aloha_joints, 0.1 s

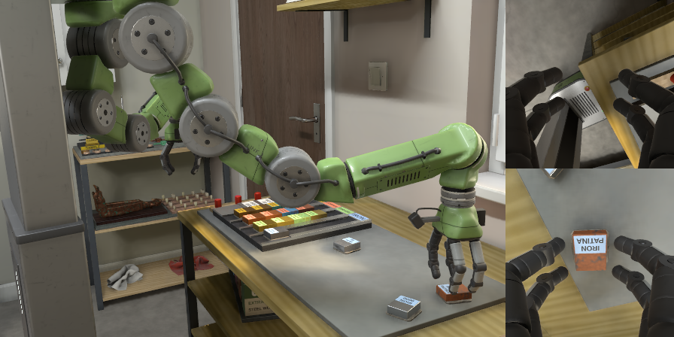R joints 28 28 14 61 133 130 38, 544 -442 52, 0 0 -100, 39 92 0, 51, tips 19 -33 146, 18 34 147, -18 34 147, -18 -34 147. L joints 42 -29 81 61 119 149 -135, 358 443 133, 0 0 -100, 84 -54 0, 58, tips 18 38 147, 18 -37 147, -18 -37 147, -18 36 147. Torso joints 732. Base. Camera -228 -1062 498, 47 85 -23, 87 -49 -4
[0.727, -0.500, 1.419, 1.057, 2.077, 2.600, -2.361, 0.46, 0.018, 0.038, 0.147, 0.018, -0.037, 0.147, -0.018, -0.037, 0.147, -0.018, 0.036, 0.147, 0.485, 0.486, 0.248, 1.070, 2.323, 2.266, 0.663, 0.40, 0.019, -0.033, 0.146, 0.018, 0.034, 0.147, -0.018, 0.034, 0.147, -0.018, -0.034, 0.147, 0.732, 0.000, 0.000, 0.000]

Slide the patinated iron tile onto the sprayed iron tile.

[0.727, -0.500, 1.419, 1.057, 2.077, 2.600, -2.361, 0.46, 0.018, 0.037, 0.147, 0.018, -0.037, 0.147, -0.018, -0.037, 0.147, -0.018, 0.037, 0.147, 0.482, 0.501, 0.207, 1.052, 2.371, 2.190, 0.707, 0.34, 0.019, -0.028, 0.146, 0.018, 0.029, 0.147, -0.018, 0.029, 0.147, -0.018, -0.029, 0.147, 0.732, 0.000, 0.000, 0.000]
